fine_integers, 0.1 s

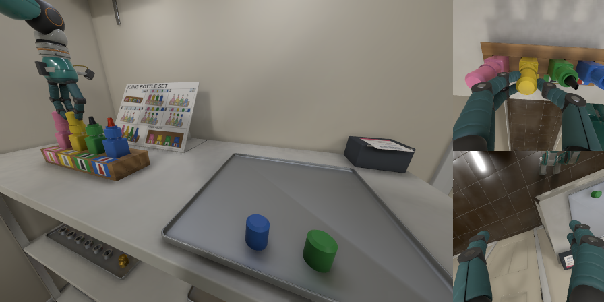R 398 -317 367, 0 0 -100, 0 100 0, 126, tips 0 -75 146, 12 74 147, -12 74 147. L 254 708 157, -1 3 -100, 31 -95 -3, 22, tips 0 19 145, 12 -20 146, -12 -21 146. Base. Head 39 20. Camera 180 58 208, 73 59 -34, 63 -78 0
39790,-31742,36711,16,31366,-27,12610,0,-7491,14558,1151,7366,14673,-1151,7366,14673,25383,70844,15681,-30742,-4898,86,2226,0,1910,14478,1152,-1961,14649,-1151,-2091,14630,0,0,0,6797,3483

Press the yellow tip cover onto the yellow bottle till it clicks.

39818,-31652,36740,14,31366,-43,12610,0,-7487,14560,1151,7360,14675,-1151,7360,14675,25387,70842,15173,-30761,-4938,114,755,0,-1000,13069,1152,446,13629,-1152,489,13546,-8,16,2,6790,3483
